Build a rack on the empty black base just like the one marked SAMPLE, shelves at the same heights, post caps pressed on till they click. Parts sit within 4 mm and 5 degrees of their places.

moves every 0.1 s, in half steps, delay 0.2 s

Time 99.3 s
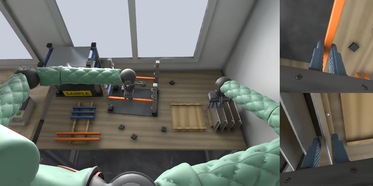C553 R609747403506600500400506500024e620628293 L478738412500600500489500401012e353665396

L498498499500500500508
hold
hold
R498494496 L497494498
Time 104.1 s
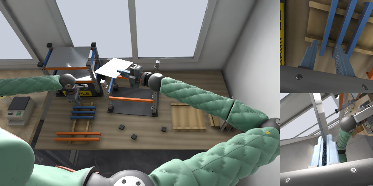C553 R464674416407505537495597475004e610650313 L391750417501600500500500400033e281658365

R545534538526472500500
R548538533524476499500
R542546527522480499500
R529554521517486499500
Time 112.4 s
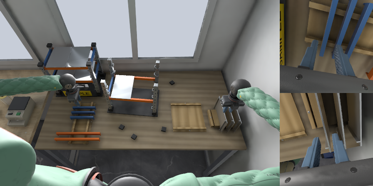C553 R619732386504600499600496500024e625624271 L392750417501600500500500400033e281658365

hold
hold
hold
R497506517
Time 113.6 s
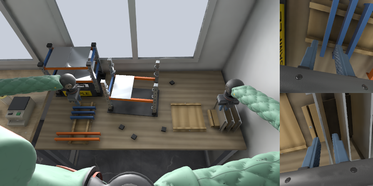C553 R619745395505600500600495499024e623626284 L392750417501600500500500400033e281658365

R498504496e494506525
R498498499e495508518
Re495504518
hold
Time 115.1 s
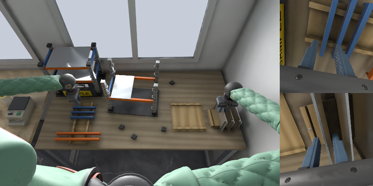C553 R619747395505600500600495499024e622627285 L392750417501600500500500400033e281659365

hold
R498496496
hold
R498488496
R497474498
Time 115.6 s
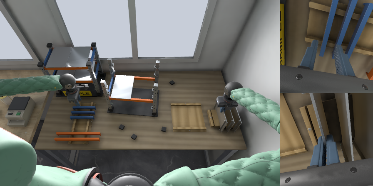C553 R619747395505600500600495499004e622627285 L392750417501600500500500400033e281659365

R493458500
R486446500
R473440502501502503500
R458442507500508504500
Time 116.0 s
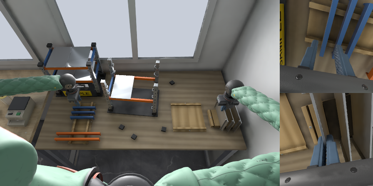C553 R618741395505600500600495499004e623625282 L392750417501600500500500400033e281659365

R447452509500516507500
R441460510501524513500e496492521
R447466509502530515500e496492521
R450468508501534517500
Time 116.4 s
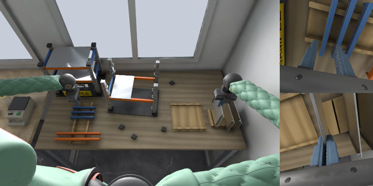C553 R608731397500600501599501488004e623624281 L392750417501600500500500400033e281658365

R452470508498534518500
R452470508498536518500
R451468510497536519500
R453468511495534518500
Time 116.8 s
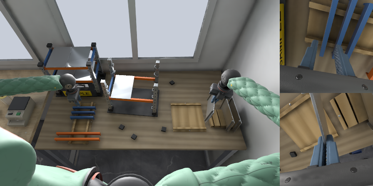C553 R598725400487599502592513463004e623623281 L392750417501600500500500400033e281658365

R455468512495534518500
R454468513494534517500
R455466514493534519500
R455466514491534518500e494494532
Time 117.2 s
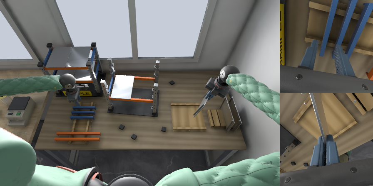C553 R589720403474597503577523441004e623622282 L392750417501600500500500400033e281658365

R455466514490534520500e495494535
R456466517490532520500e493496533
R458466518488532519500e490500534
R459464519488532519500e490498534
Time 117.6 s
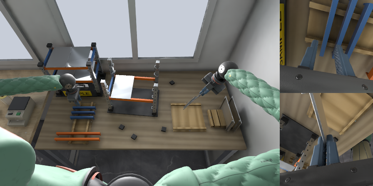C553 R580714406462592504557527422004e623621285 L392750417501600500500500400033e281658365

R459464519487532520500
R461464520485530519500
R460464522484530521500
R459464524483530520500
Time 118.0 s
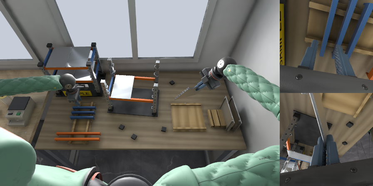C553 R572707411451587506533525409004e622621288 L392750417501600500500500400033e281658365

R462466523483530520500
R464464523483528520500
R464464523480526520500
R463462524480526520500
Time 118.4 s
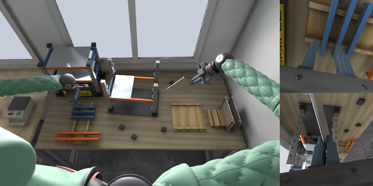C553 R564701417439579507509516402004e621620292 L392750417501600500500500400033e281658365

R463462524480526520500
R466464524478526519500
R465464525477524521500e485494547 Le510506506
R465464525477524521500
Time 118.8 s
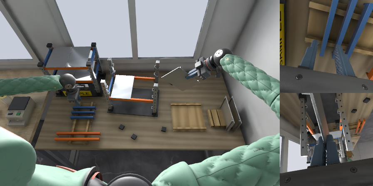C553 R557694422430571508489500401004e619620297 L392750417501600500500500400033e281658365

R465464525476524520500
R463464524476522520500
R463464524476520520500
R463466521473520521500
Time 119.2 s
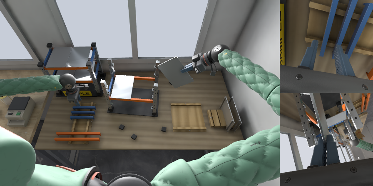C553 R550687429421561509474479406004e617619302 L392750417501600500500500400033e281658365

R459470519473518521500
R457470520473518521500
R457470520473518521500
R455472519472516522500
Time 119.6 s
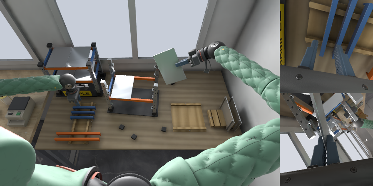C553 R542681434414550509466457417004e615619308 L392750417501600500500500400033e281658365

R453476515472516522500
R451480510470514521500
R449484506470514521500
R450492501470512521500e483512539
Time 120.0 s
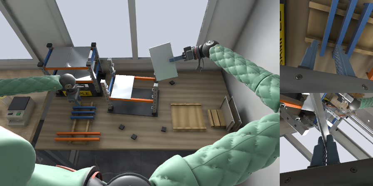C553 R533677437408538510465435433004e613620312 L392750417501600500500500400033e281658365

R447498497469510523500e482514536
R449500494470510521500
R453506489468508520500
R452508486467508522500
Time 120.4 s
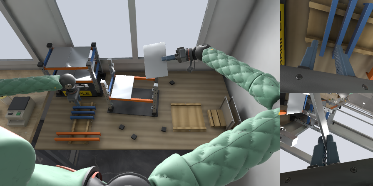C553 R522677438404526510472417452004e612622316 L392750417501600500500500400033e281659365

R453512485467506522500
R454512483467506522500
R455514481468504520500
R455514481468504520500
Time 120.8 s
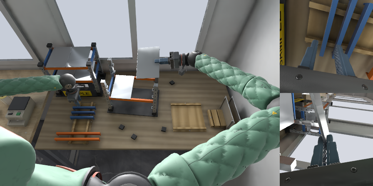C553 R513680435401513510485404476004e610626318 L392750417501600500500500400033e281659365

R459522483471502520500
R463534484478500517500
R473550487484500511500
R486564491490500505500
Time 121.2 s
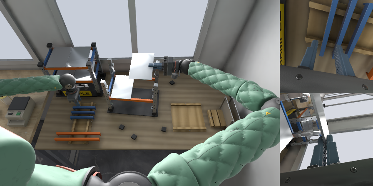C553 R504686432401502510498400497004e609632321 L392750417501600500500500400033e281659365

R496570495e475536536
R498574496497500501500
R498574496
R499576494497502501500
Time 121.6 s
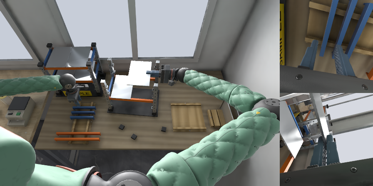C553 R503701431401500510500400502004e606639325 L392750417501600500500500400033e281659365

R498576496
R500574496497500501500
R502566497497500501500
R506554494497500501500
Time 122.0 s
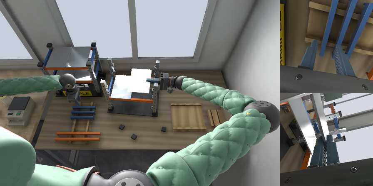C553 R503718431401500511500400504004e602648328 L392750417501600500500500400033e281659365

R510538495
R512522496
R508508495
hold
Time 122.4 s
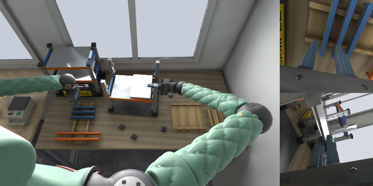C553 R505727431401500511501400505004e600652329 L392750417501600500500500400033e281659365

R499496497
hold
hold
R500500500
R502506501499502502500
